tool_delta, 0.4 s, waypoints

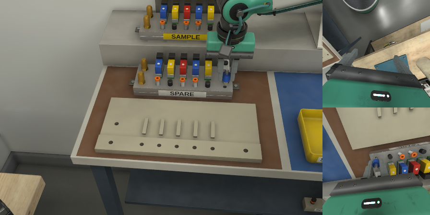R 142 581 672, 0 100 0, -99 0 11, 19. L -243 416 135, 0 100 0, -66 0 -75, 110. Base. Camera 636, -4 72 70, 100 5 0

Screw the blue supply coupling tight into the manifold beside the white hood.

R501500511500500500481 L500500500 B500500500
